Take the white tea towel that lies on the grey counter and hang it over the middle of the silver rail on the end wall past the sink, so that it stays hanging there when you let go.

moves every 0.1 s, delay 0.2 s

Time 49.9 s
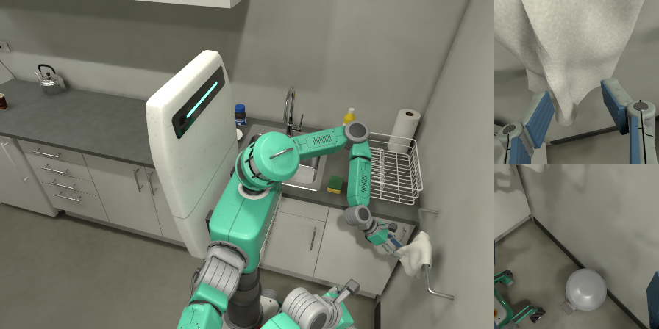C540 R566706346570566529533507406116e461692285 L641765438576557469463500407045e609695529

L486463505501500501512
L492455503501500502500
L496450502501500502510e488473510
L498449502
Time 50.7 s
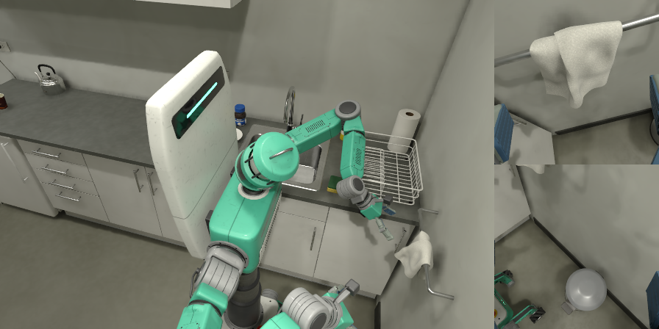C540 R566705346570566529533507406116e461692285 L630729441574560470462500407113e599672539

L499477502500500501500
L500487501
hold
hold
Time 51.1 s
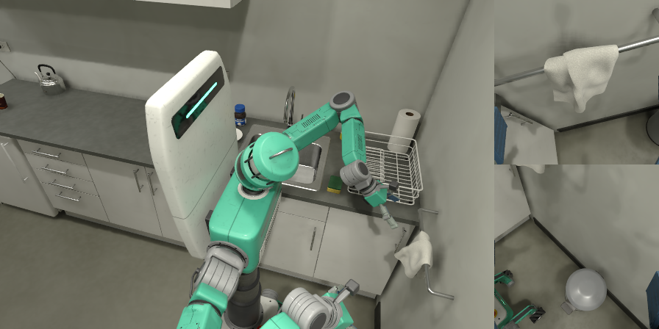C540 R566705346570566529533507406116e461692285 L629716441573561471463500407116e596667541

hold
hold
L499499502
L499499503
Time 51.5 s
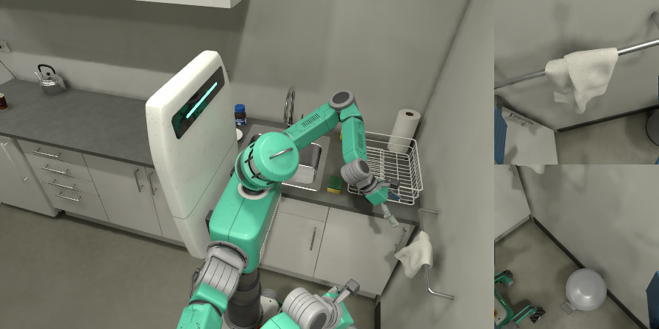C540 R566706346570566529533507406116e461692285 L630716441573561471463500407116e596667540

hold
L499499502
hold
hold
hold
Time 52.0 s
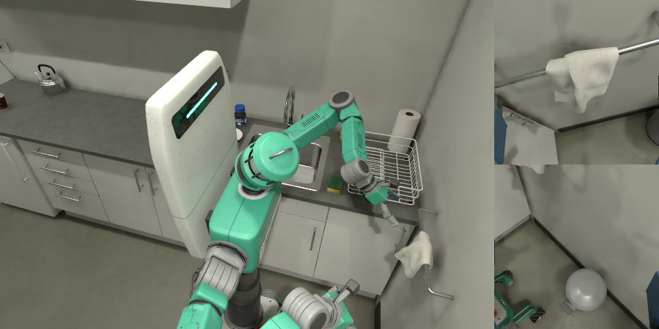C540 R566705346570566529533507406116e461692285 L630716442573561471463500407116e595667541

hold
hold
hold
hold
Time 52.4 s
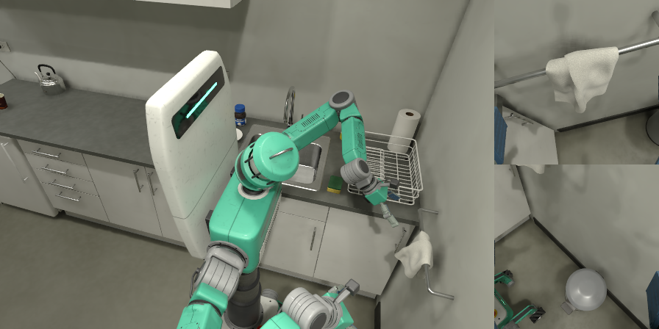C540 R566705346570566529533507406116e461692285 L630716442573561471463500407116e595667541

hold
hold
hold
hold
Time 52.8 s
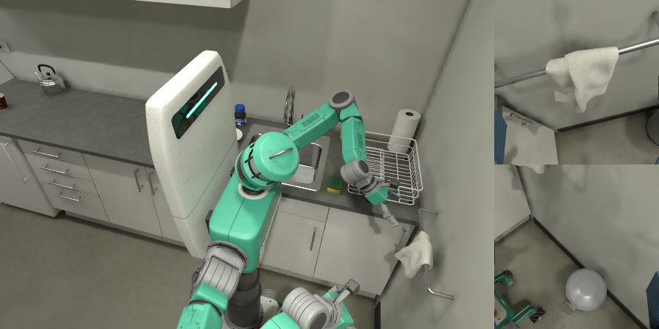C540 R566706346570566529533507406116e461692285 L630716442573561471463500407116e595667541

done
